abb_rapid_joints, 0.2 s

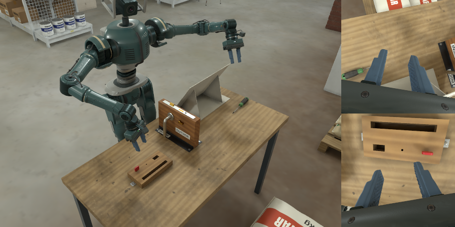R joints 88 58 -104 87 -84 63 8, 517 -322 174, 13 18 -98, 33 -94 -13, 50. L joints 76 69 -55 93 -92 78 -2, 547 377 395, 51 -24 -82, -42 -91 1, 36. Torso joints 497. Base. Camera 1346 -920 1131, -57 55 -60, 70 72 0
T_ROB_R: MoveAbsJ [87.7,58.2,-104.0,87.1,-84.4,62.7,8.4], vmax, fine, tool0;
T_ROB_R: g_MoveTo 50.4;
T_ROB_L: MoveAbsJ [76.2,69.1,-54.9,93.2,-91.9,77.9,-2.4], vmax, fine, tool0;
T_ROB_L: g_MoveTo 35.6;
Set_torso [497.0];
Set_base [0.0,0.0,0.0];

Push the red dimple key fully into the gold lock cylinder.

T_ROB_R: MoveAbsJ [87.5,53.2,-106.0,78.5,-86.2,67.8,16.1], vmax, fine, tool0;
T_ROB_L: MoveAbsJ [76.2,69.0,-54.9,93.1,-91.9,77.9,-2.5], vmax, fine, tool0;
